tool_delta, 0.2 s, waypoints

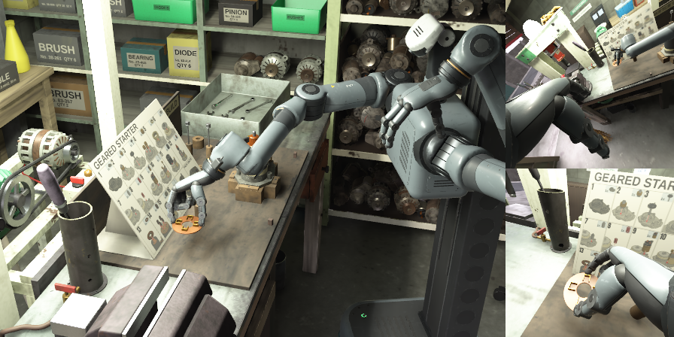R -183 940 1391, -10 87 -48, -95 5 29, 43, tips 16 0 123, 26 74 125, 6 44 68, -13 40 60. L 328 599 1193, 0 100 -1, 100 0 8, 96, tips 17 13 122, 29 -106 123, 6 -107 125, -18 -107 121. Base. Camera 1848, 0 49 87, 100 1 0

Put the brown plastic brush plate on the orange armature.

R490487438500500501485t501513501i499488497m500500498r500500499 L501500500500500500500 B500500500
